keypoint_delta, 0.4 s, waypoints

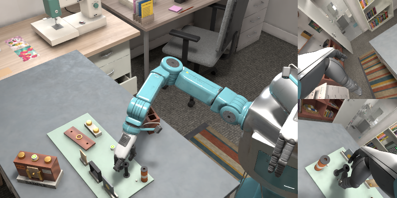R -90 977 740, 0 100 0, -60 0 -80, 20, tips 16 22 106, 17 71 107, 6 43 74. L 314 609 495, 0 100 0, 60 0 80, 96, tips 15 12 123, 21 -106 124, 4 -106 125. Base. Camera 1048, 0 66 75, 100 1 0

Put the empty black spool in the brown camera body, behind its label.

R500501500495501493505501507t501505500i501492500m500500500 B500500500
